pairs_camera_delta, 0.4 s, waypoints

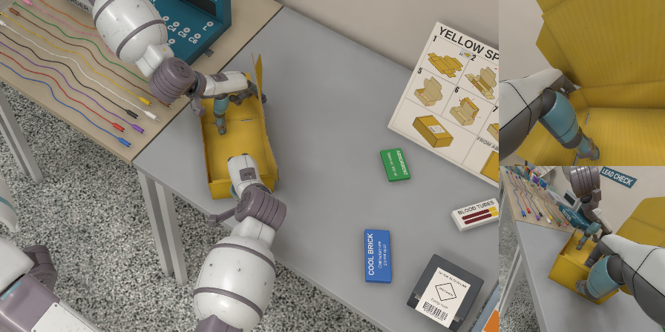R -22 49 1673, -3 29 96, -14 -95 28, 0, tips 22 49 152, 23 83 154, 9 56 78. L -16 -138 1812, 29 55 78, -77 62 -15, 80, tips 21 12 152, 22 -122 155, 8 -54 93. Base. Camera 1483, 0 -54 -84

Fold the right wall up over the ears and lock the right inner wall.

R: position x=+2 y=+16 z=+27 rotation rx=-3.4 ry=-0.2 rz=+0.1 grip=-1 thumb thumb_x=+1 thumb_y=+5 thumb_z=-1 index index_x=+1 index_y=-9 index_z=-2 middle middle_x=+0 middle_y=+0 middle_z=+2 | L: position x=+2 y=+8 z=+18 rotation rx=+1.0 ry=+0.8 rz=-0.9 grip=-16 thumb thumb_x=+2 thumb_y=-4 thumb_z=+1 index index_x=+0 index_y=+10 index_z=+2 middle middle_x=+0 middle_y=-1 middle_z=+2 | base forward=+0 left=+0 turn_left=+0.0
